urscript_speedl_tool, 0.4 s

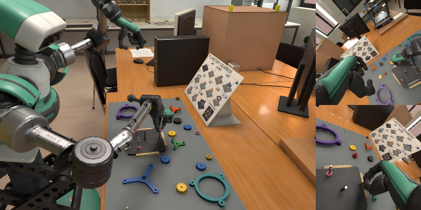R 17 562 802, -1 100 6, 50 -5 87, 6, tips 15 33 124, 25 52 126, 6 56 125, -10 42 56, -22 42 51. L -104 249 911, 0 100 0, -99 0 -17, 19, tips 17 -23 106, 17 -70 108, 6 -44 74, -10 -40 66, -22 -38 60. Base. Camera 1377, 1 49 87, 100 -2 0

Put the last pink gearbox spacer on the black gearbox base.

speedl(in_tool([-0.004, -0.003, 0.103, -0.01, 0.00, 0.00]), a=5) # right
rq_move(255) # right
set_thumb([0.000, 0.000, 0.000]) # right
set_index([0.000, 0.000, 0.000]) # right
set_middle([0.000, 0.000, 0.000]) # right
set_ring([0.000, 0.000, 0.000]) # right
set_little([0.000, 0.000, 0.000]) # right
speedl(in_tool([0.000, 0.000, 0.000, 0.00, 0.00, 0.00]), a=5) # left
rq_move(204) # left
set_thumb([0.000, 0.000, 0.000]) # left
set_index([0.000, 0.000, 0.000]) # left
set_middle([0.000, 0.000, 0.000]) # left
set_ring([0.000, 0.000, 0.000]) # left
set_little([0.000, 0.000, 0.000]) # left
set_base([0.000, 0.000, 0.000])
